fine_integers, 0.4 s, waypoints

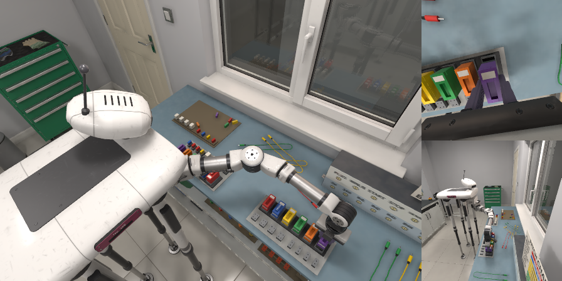R 506 -617 94, -1 0 -100, -1 -100 0, 29. Base. Camera 6 -587 1127, 43 51 -75, 67 -73 -10
50590,-61730,9417,31396,-193,-81,2938,0,0,0

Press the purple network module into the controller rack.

50716,-61733,8686,31374,-202,-65,4,0,11,0
